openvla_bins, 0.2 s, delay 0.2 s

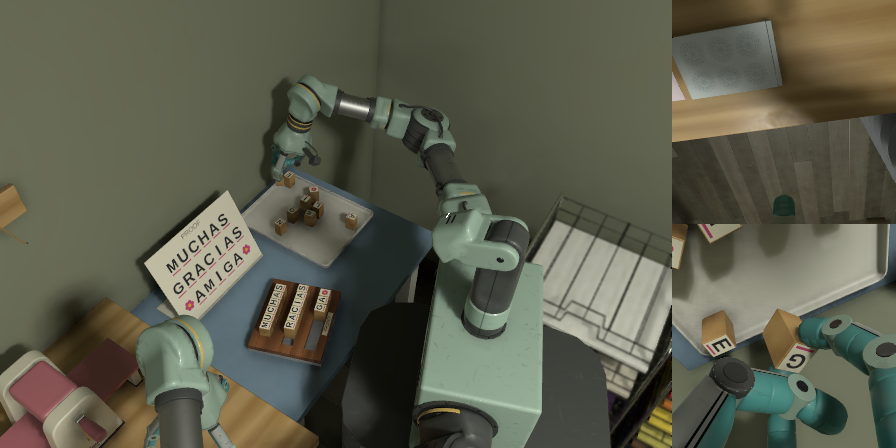R -135 -131 1567, -31 68 67, -94 -13 -30, 28, tips 0 27 106, 18 9 147, -17 8 146. L -201 321 949, 0 68 73, 23 -71 66, 142, tips 0 82 147, 71 -41 147, -71 -41 147. Base. Camera 1161, 0 -68 -73

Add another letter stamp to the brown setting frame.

132 158 100 129 108 107 24 128 128 128 128 128 128 128 128 128 128 128 128 128 128 128 255 128 128 128 128 128 128 128 128 128 128 128 128
